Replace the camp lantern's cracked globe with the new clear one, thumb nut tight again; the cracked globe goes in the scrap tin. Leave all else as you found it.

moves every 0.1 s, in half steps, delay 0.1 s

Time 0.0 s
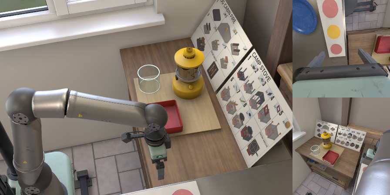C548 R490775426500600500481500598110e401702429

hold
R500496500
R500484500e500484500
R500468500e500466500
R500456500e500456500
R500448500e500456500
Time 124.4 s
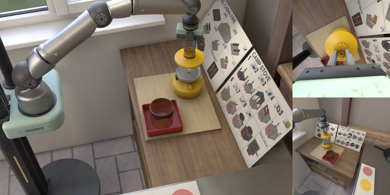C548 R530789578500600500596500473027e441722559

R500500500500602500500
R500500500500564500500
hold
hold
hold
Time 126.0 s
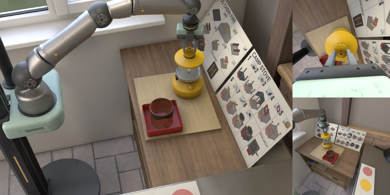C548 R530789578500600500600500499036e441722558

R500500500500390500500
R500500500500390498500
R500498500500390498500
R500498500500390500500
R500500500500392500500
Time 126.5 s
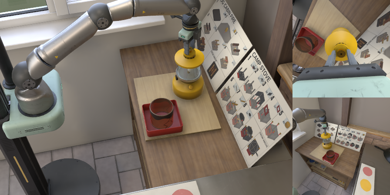C548 R530789578501600500550499586036e442721554

R500502500500392500500
R500500500500390500500
R500502500500390500500
R500500500500390498500
R500498500500390498500
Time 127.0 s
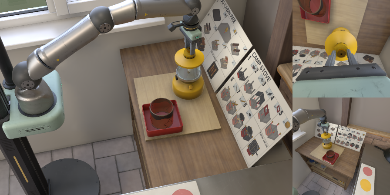C548 R530789578500600501442499582036e444721548

R500498500498390498500
R500502500498390500500
R500500500500390500500
R500500500500392500500
R500500500500390498500
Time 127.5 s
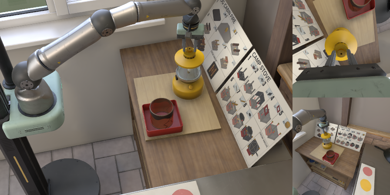C548 R530789578500600501400500501036e445723545

R500502500500390498500
R500502498500390500500
R500500500500390500500
R500500500500390498500
R500500500500416498500
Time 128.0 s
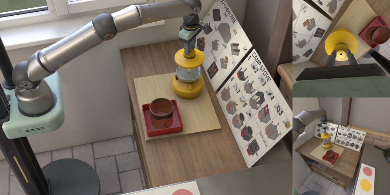C548 R530789578500600501449500414036e447724542

R500500500500460500500
hold
hold
R500500500500500500483
hold
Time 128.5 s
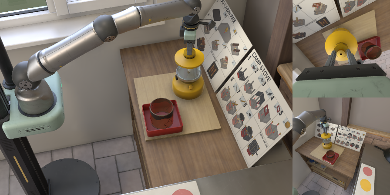C548 R530789578500600501485501401036e447724541

hold
hold
R500500500500526500500
R500500500500570500490
R500500500500600500500
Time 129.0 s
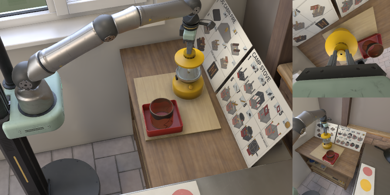C548 R530789578500600501471501404027e447724541

R500500500500608502500
R500500500500610502500
R500500500500610500500
R500500500500610500500
R500500500500610502500
